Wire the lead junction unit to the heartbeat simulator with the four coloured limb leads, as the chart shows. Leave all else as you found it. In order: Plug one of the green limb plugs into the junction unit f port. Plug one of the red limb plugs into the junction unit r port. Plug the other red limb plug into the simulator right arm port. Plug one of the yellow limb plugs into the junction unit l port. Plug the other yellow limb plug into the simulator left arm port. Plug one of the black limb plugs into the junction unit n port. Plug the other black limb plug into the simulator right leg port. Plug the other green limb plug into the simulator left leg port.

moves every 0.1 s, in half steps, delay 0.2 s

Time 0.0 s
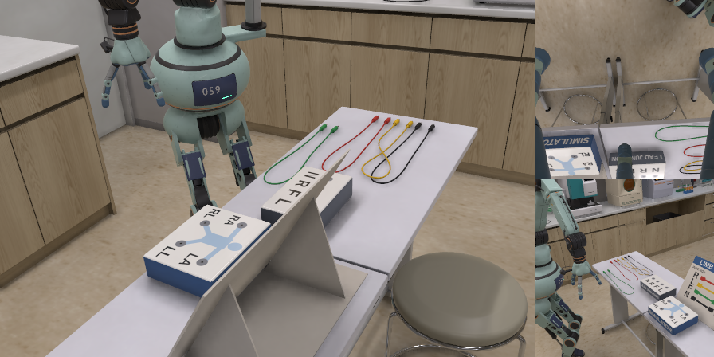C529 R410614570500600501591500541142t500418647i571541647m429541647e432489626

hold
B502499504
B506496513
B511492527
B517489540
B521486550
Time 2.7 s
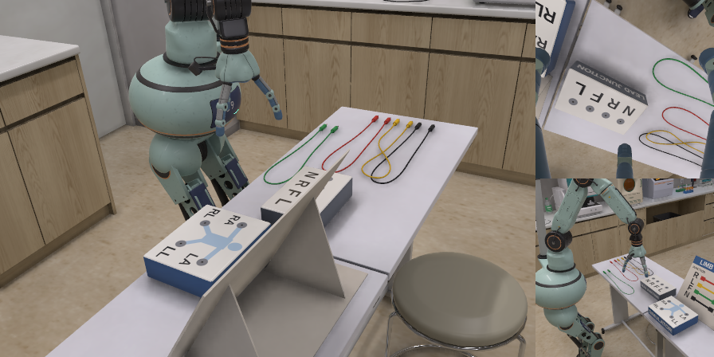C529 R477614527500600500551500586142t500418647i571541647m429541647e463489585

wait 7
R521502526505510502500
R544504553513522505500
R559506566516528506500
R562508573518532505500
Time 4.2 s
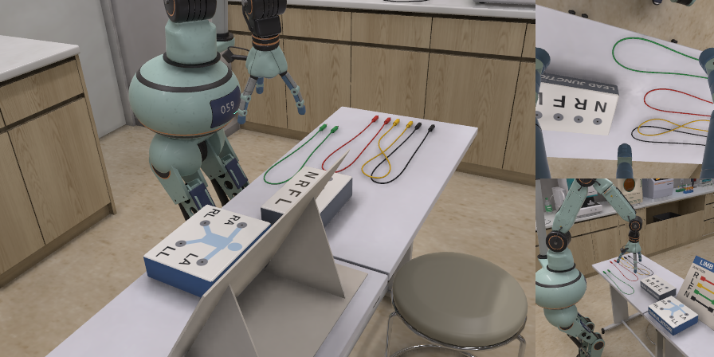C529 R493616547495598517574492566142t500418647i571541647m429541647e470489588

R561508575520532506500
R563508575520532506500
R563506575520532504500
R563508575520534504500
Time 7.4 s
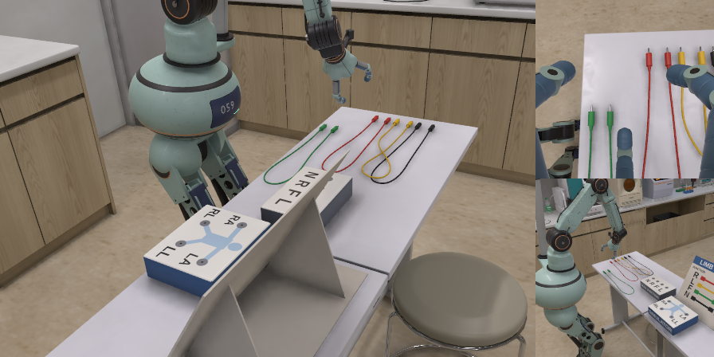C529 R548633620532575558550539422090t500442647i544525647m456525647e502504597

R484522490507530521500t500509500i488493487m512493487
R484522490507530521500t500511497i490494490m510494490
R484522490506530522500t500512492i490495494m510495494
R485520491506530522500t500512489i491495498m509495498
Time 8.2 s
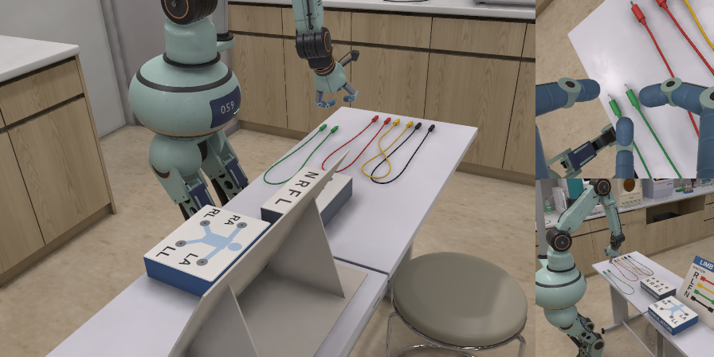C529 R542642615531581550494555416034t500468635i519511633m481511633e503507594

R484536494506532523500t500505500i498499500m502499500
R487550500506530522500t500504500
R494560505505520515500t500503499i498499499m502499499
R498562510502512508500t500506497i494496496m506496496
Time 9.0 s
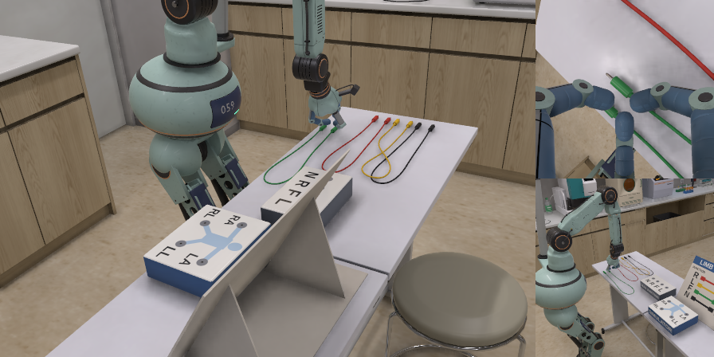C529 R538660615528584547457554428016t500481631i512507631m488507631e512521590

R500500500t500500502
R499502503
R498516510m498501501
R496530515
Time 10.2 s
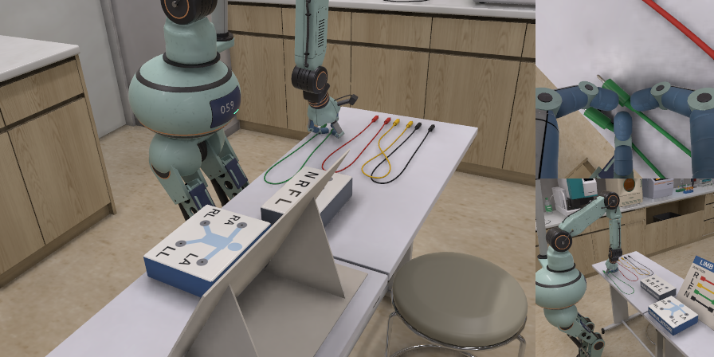C529 R537668618528584547457554428013t500485633i512507632m486506633e517529589

Ri500501500m505499500
Ri500501500m506500500
R501504502t500500501m506500500
R501498502m506500500
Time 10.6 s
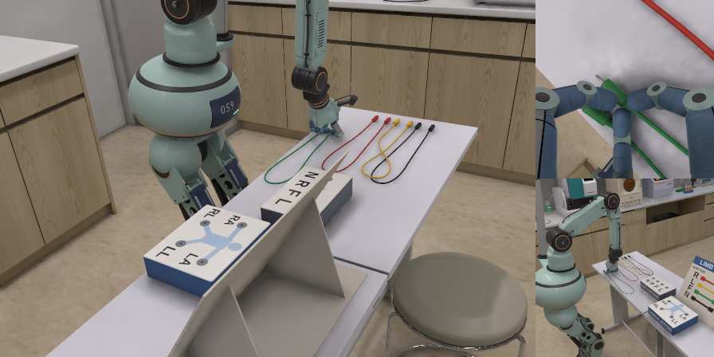C529 R537668618528584547457554428010t500484632i511505633m490503633e517529589

R502490499t500501500i497499499m503501498
R502482499t500504498i493497496m506499496
R498470496t500505497i492496495m506498495
R495462494t500505498i492497496m507497495
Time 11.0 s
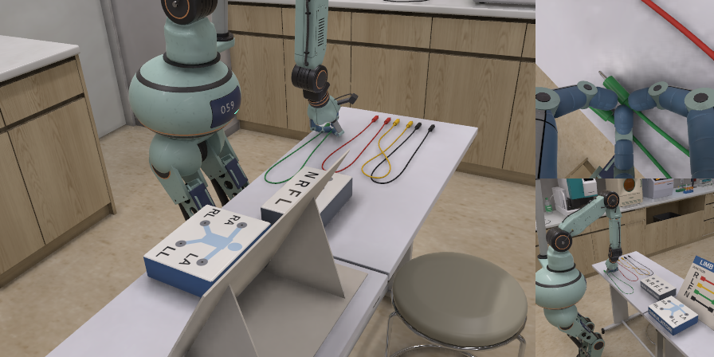C529 R537667618528584547457554428008t500484633i511506633m493503633e516528590

R492460488t500504498i492497495m508497494
R491466484i491496494m509496493
R495478489t500504499i490496494m510496493
Rt500504499i489495493m511495492
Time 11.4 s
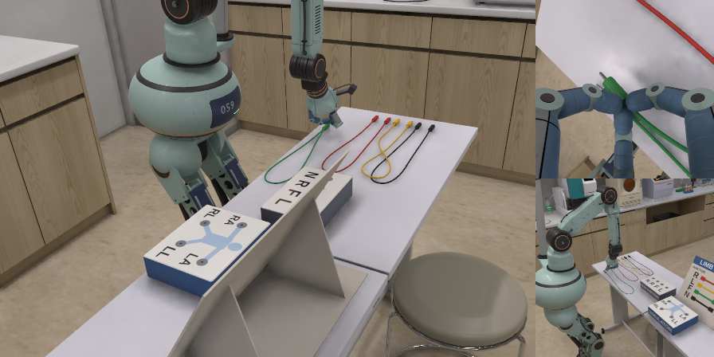C529 R536659616528584546457554428004t500489630i510504633m492503633e512521590

R500500500
Ri489496493m512496492
R498496496498500501500t500503499
R495482476493504510500
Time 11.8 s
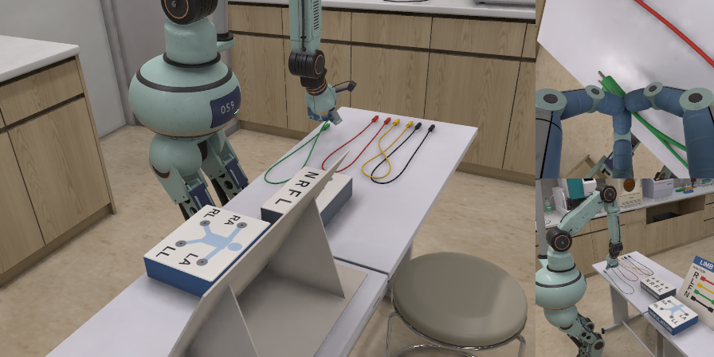C529 R535657615528584547457554428002t500491630i509503633m492502633e510518590

R493466451486508517500
R490456434481510522500
R486452427479510525500i489496492
R487454424479510527500
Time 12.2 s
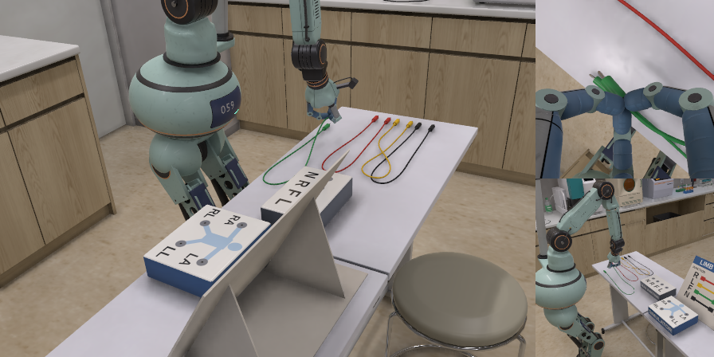C529 R534652607522589539450545426002t500491630i509503633m492502633e507513591

R489456424479512527500
R487460418478512528500
R487468418476510529500
R487474414476510529500
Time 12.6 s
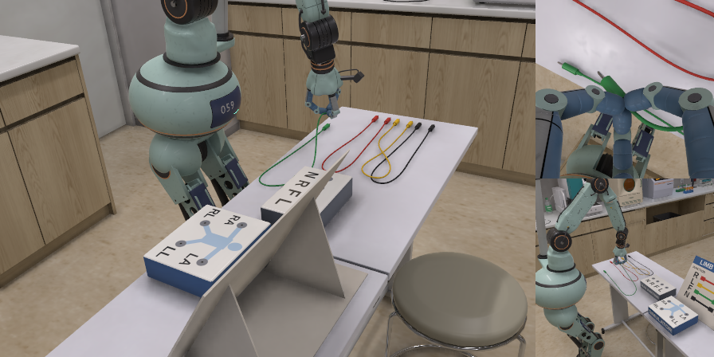C529 R531642590507597524437523426002t500491630i509503633m492502633e498503594

R486478412476512529500
R483486411476512529500
R483492411477512531500
R485496410478512528500
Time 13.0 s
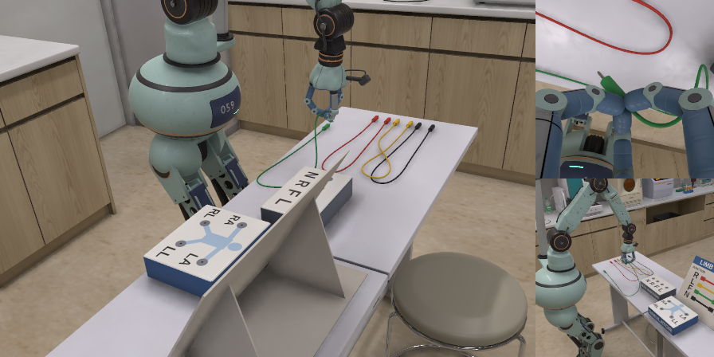C529 R527637571488599507429497430002t500491630i509503633m492502633e496501593

R484500408478510528500
R484502408478510528500
R484504408476510529500
R484504408476510529500
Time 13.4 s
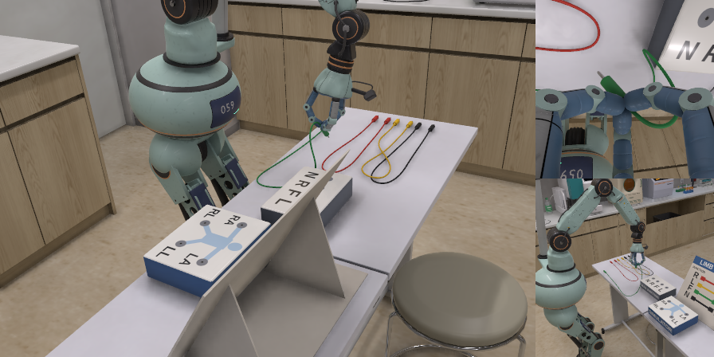C529 R523636548466594491427468440002t500491630i509503633m492502633e501510586

R484504408478512528500
R484504406476512529500
R484504406476510529500
R482506407478510528500
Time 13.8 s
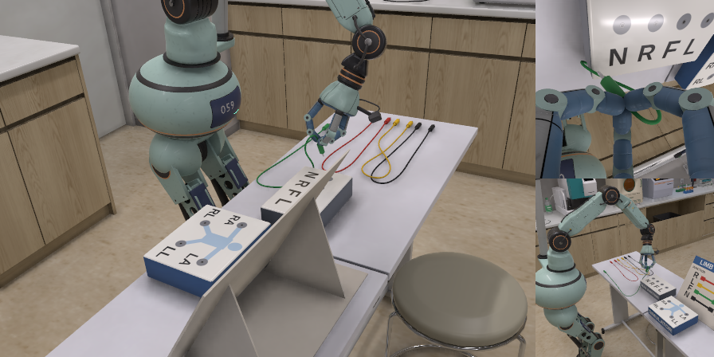C529 R520636529449584482430447452002t500491630i509503633m492502633e504519581

R483510409479510525500
R485524423485506520500
R488534446491502513500
R494526472
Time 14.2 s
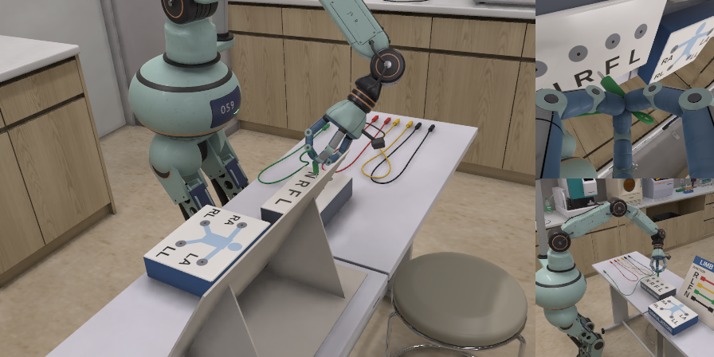C529 R516637509433570474438428467002t500491630i509503633m492502633e508536572

hold
hold
hold
R495508498498500501500
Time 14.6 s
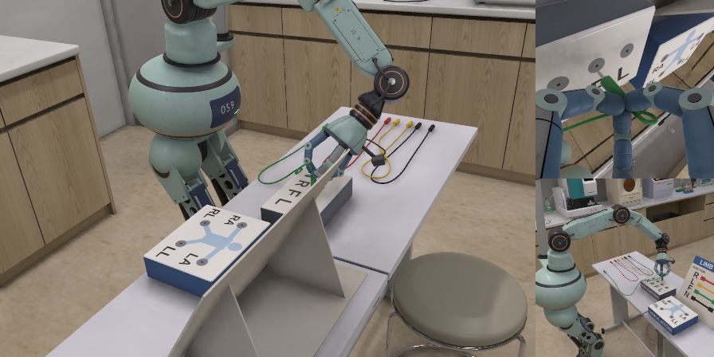C529 R515641504430566473441425470002t500491630i509503633m492502633e509546568

R489514496496500502500
R490512498
R494508501
R496508502
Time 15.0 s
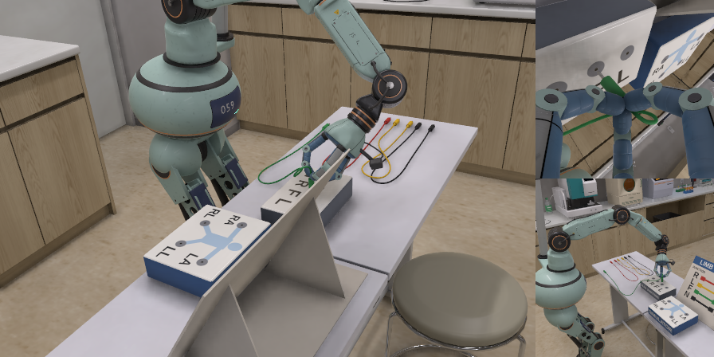C529 R513643503430565472442424471002t500491630i509503633m492502633e509547568

R496508502
R497506499
R500506500
hold
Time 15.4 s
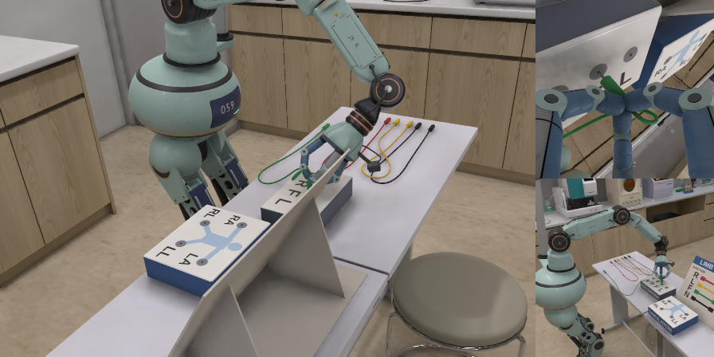C529 R512644504430565472442424471001t500491630i509503633m492502633e509548568

hold
hold
R500508500
R500514500
R502518499
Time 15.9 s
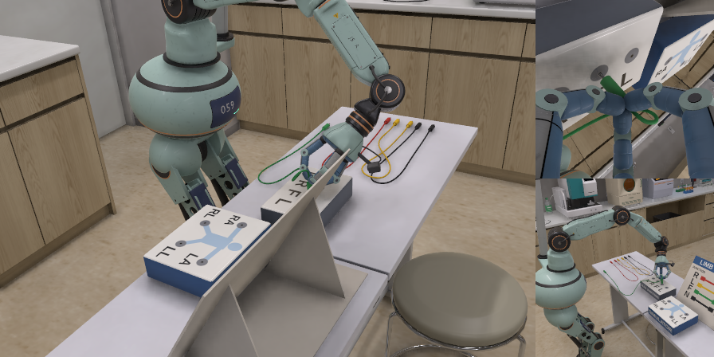C529 R513645504430565472442424471001t500491630i509503633m492502633e509548568

R502518499
R501522502
R499522503t500502499m513494492
R500516500
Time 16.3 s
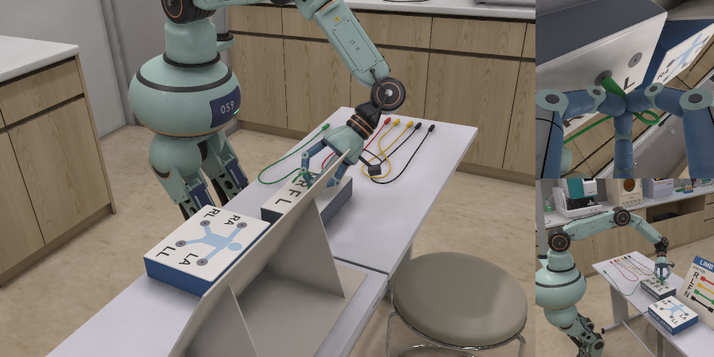C529 R513647504430565471442424471001t500492630i509504633m492503633e509550567

R498514501
hold
hold
R497504499t500500499i490495493m511494492
R497496499t500496501i496498497m503498496
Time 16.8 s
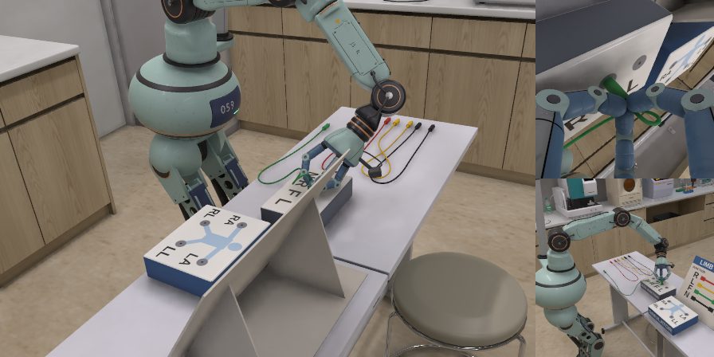C529 R513648504430565471442424471002t500493630i510505633m492504633e510551567

R500490500t500491502i503503499m495504498
R503484503t500491503i506505500m492506499
R512476508i507507500m491507500
R523472512502500499500i505504501m494504501
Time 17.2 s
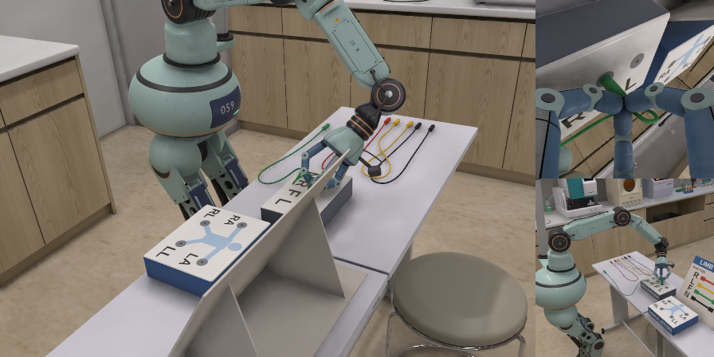C529 R513647504430565472442424471007t500487631i510505632m491504631e509550567

R539460524509498496500i502501501m498502501
R553452539518496492500
R546460552525494487500
R533478558529492482500
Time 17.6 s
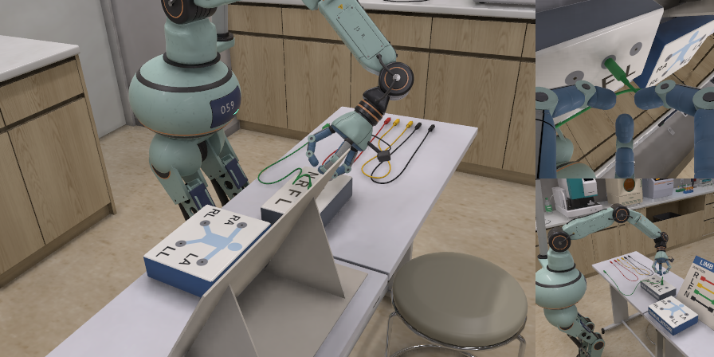C529 R520639508432568474440427466020t500482633i516509633m484509632e510546570

R526488561530492480500
R521494561532492479500
R520498559532492479500
R520498559532492479500
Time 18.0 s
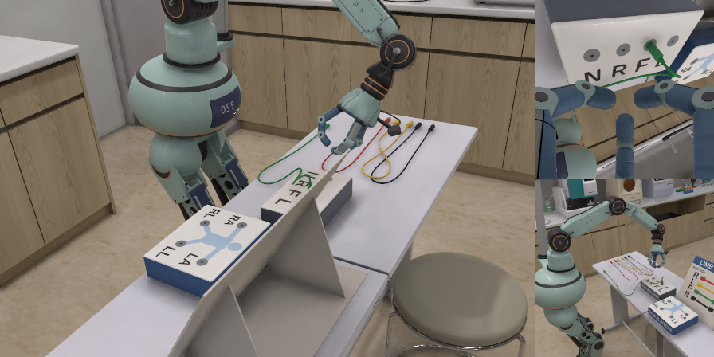C529 R527635521443581486435444449020t500482633i516509633m484509633e510534575

R519498562532492479500
R519498560530494480500
R519500562529494478500
R521500565531492477500
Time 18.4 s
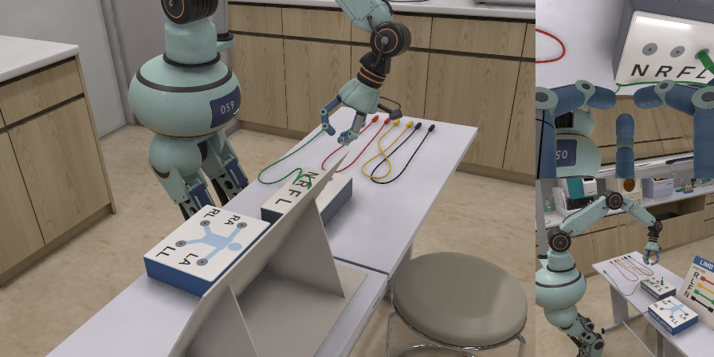C529 R532634535456590502432468434020t500482633i516509633m484509633e507526577

R524500571530492475500
R525504574530492475500
R530506579529494476500
R534508588528494474500
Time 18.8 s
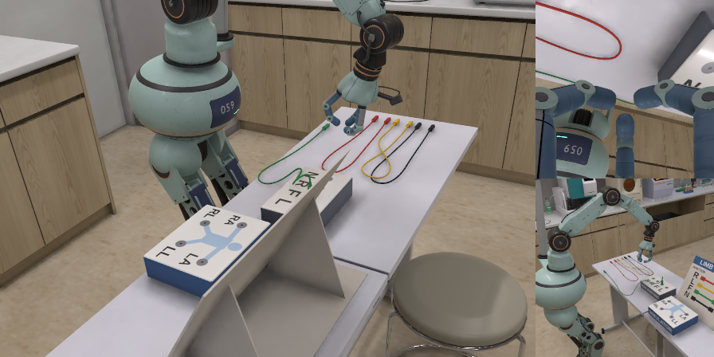C529 R537634551471594520433495426020t500482633i516509633m484509633e505520580

R536510593523494474500
R537514595519496474500
R540518596514498474500
R540520596511500475500
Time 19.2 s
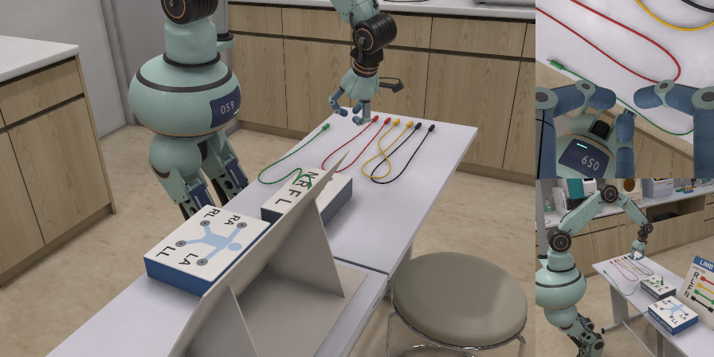C529 R545636571487592536439521424020t500482633i516509633m484509633e505516583

R541522598509500476500
R541522595505502478500
R541522595503502477500
R541522595503502477500
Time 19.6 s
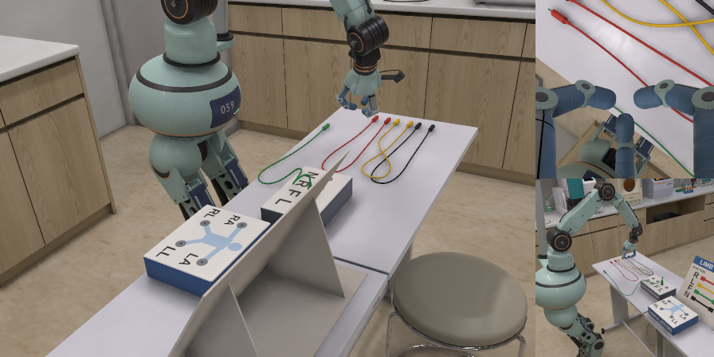C529 R554641592503590543445537425020t500482633i516509633m484509633e507514590

R540524596505502478500
R540526596505502478500
R537538591503502479500
R534552583502502481500
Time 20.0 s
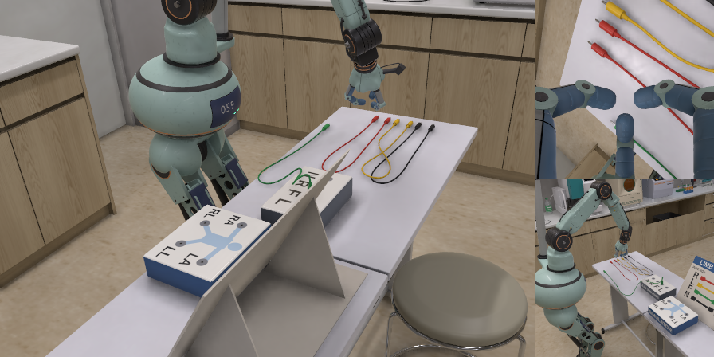C529 R564645614518587545451548427020t500482633i516509633m484509633e512514599

R524562562501502488500
R513560538
R506538517
hold
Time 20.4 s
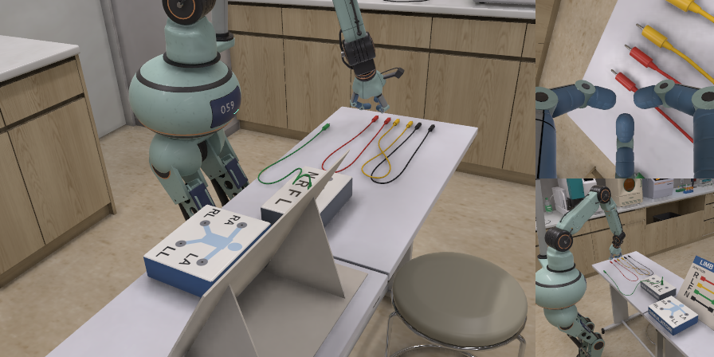C529 R571656629527584546456554428020t500482633i516509633m484509633e520522606

hold
hold
R496520506501500497500
R493538510501498497500
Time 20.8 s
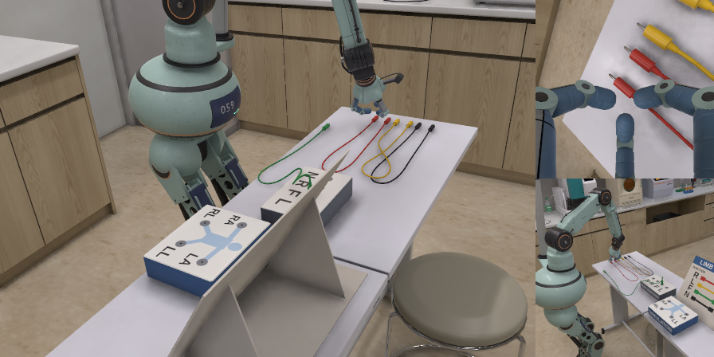C529 R571659631528584546456554428020t500482633i516509633m484509633e522526607

R496538511
R499530507
R500522504
R499514503t500505500i495497500m504497500
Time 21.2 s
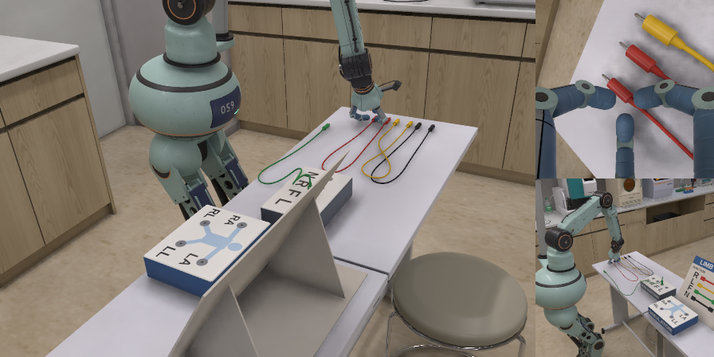C529 R570667633528584547457555428020t500482633i516509633m484509633e525532607

R501510502
R501508502t500505500i495498499m504498500
R500510500t500499500i495498499m505498500
Ri495498499m505498500
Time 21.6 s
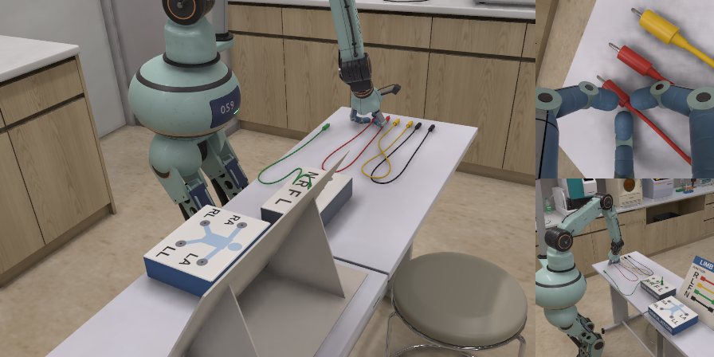C529 R570668633529584547457555428013t500485632i512506633m487507633e526533607

R500510500i498499500
Rt500499501i500501500m505499500
R501504502i498500499m501501499
R501498502t500503499i494499497m504499497
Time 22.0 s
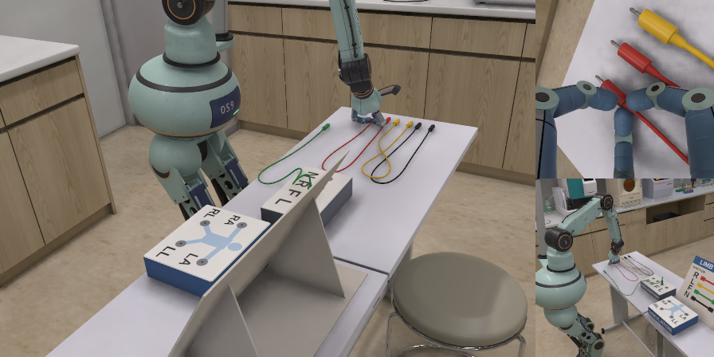C529 R570669633529583547457555428009t500483632i511504633m491504633e526534607

R500490500m504499496
R499480498i494498497m505498497
R498470495t500503499i494498497m506498497
R497462493i493497496m507497496
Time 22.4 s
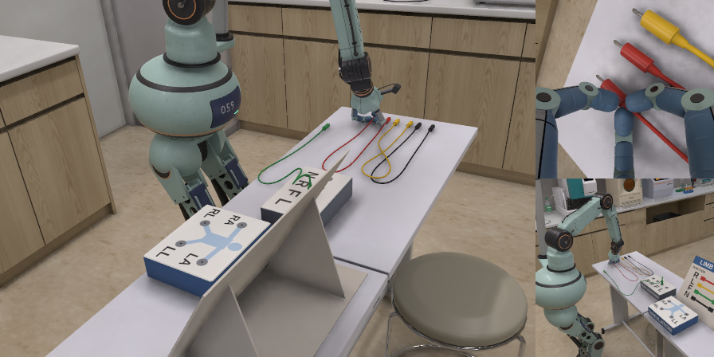C529 R570667633529584547457555428007t500486631i509504632m491504632e525533607

R494460487t500503499m508497495
R492464486i492497495
R494478492m508497495
Rt500502499
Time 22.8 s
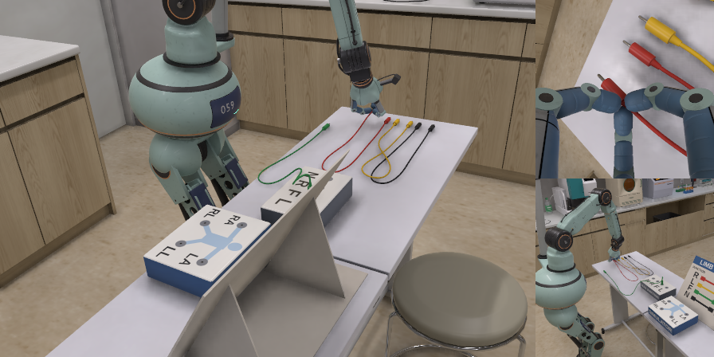C529 R569658630529584547457555428005t500488630i509504633m492503633e521524606

R498500501
hold
hold
Ri491498495
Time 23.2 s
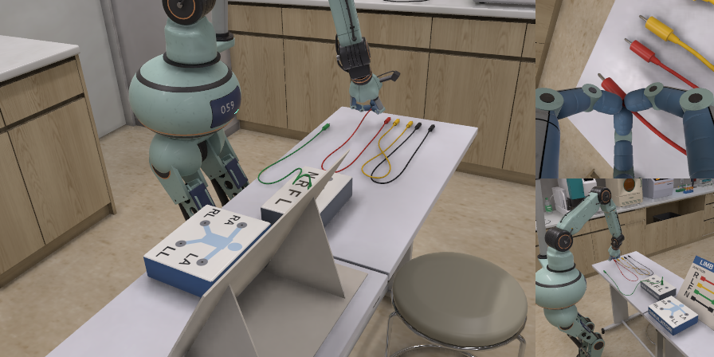C529 R568657630529584547457555428004t500489630i509503633m492503633e521523606

R498496492496500502500t500501501
R487480466492504510500
R476464443484510518500m509498495
R470454430480512523500t500501500i490497494m510497494
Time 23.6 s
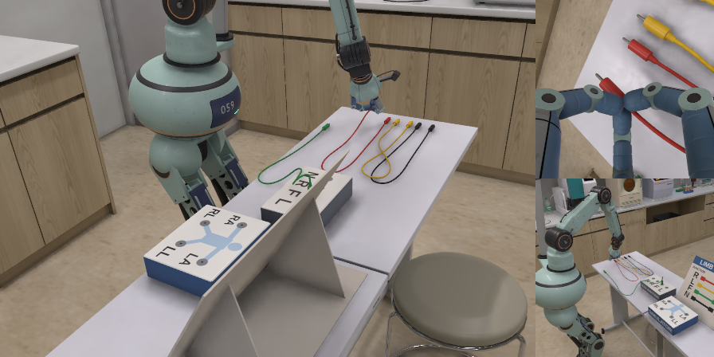C529 R568656628527585545456553427002t500490630i509502633m491502633e520523606

R469452422477512526500t500502499i489497493m511496493
R466452417476512529500t500503499i488496492m512496492
R468456416478512528500
R467462414476512529500
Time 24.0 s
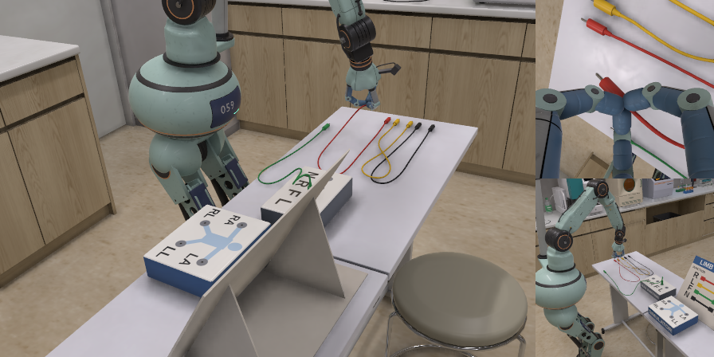C529 R561647612515594530442533425002t500491630i509502633m492502633e513512605

R464470411476512529500m513496492
R464476411476512529500
R461480406476512529500t500503498
R463488405475512527500i487496491
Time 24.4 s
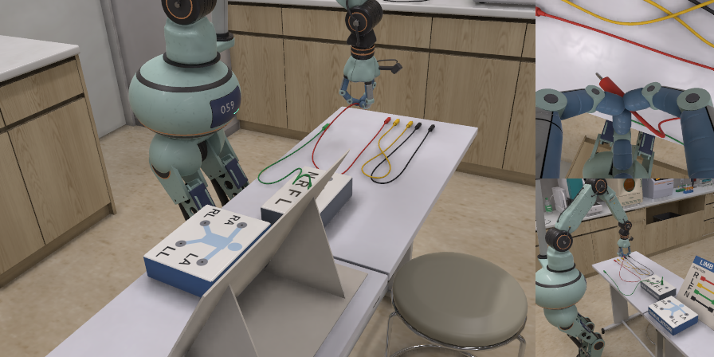C529 R553639593498599513431507428001t500491630i509502634m492502634e507507603

R461494401474512530500
R463500405476512529500m513496491
R462500403475512527500
R460502404475512527500
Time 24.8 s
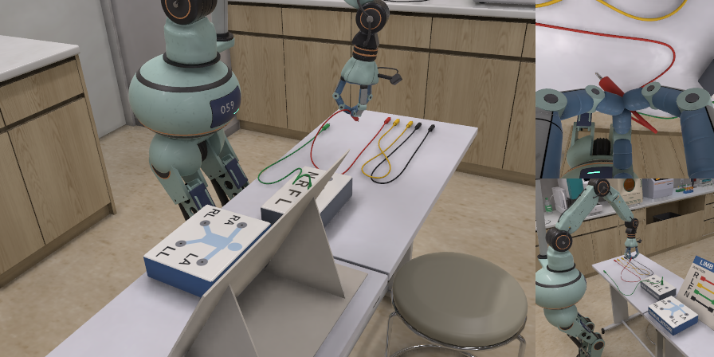C529 R544637571478597496426481436001t500491630i509502634m492501634e507509598

R459502400476512529500
R459502402478512528500
R459502402475512527500
R459504402475510527500
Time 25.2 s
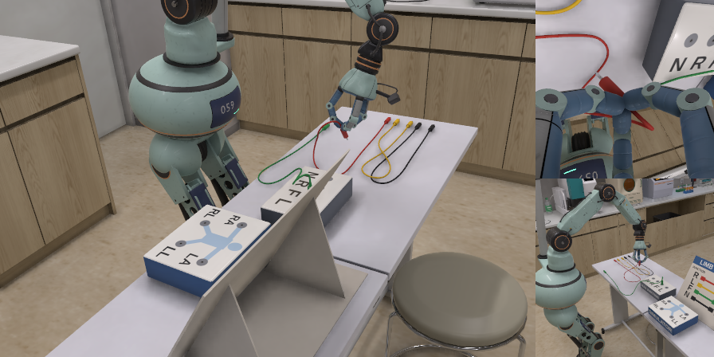C529 R535637549458589483427456448001t500491630i509502634m492501634e509516591

R460504404476510529500
R459506402476512529500
R462512407478510523500
R469526424485506516500
